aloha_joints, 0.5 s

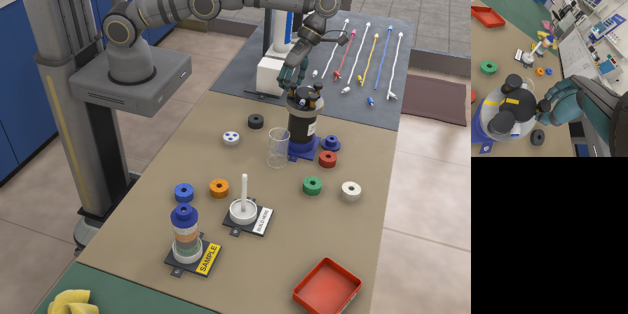R joints -11 62 -4 31 -26 110 125, 567 1 202, -1 0 -100, -50 -87 1, 31, tips 13 17 105, 18 62 106, 4 61 105. Torso joints 522. Base. Camera 777 -1002 830, -26 70 -66, 93 36 1
[-0.200, 1.088, -0.072, 0.544, -0.455, 1.915, 2.176, 0.39, 0.013, 0.017, 0.105, 0.018, 0.062, 0.106, 0.004, 0.061, 0.105, 0.522, 0.000, 0.000, 0.000]

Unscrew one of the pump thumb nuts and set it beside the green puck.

[-0.204, 1.045, -0.070, 0.619, -0.461, 1.868, 2.171, 0.20, 0.013, 0.024, 0.104, 0.018, 0.055, 0.106, 0.004, 0.053, 0.105, 0.522, 0.000, 0.000, 0.000]
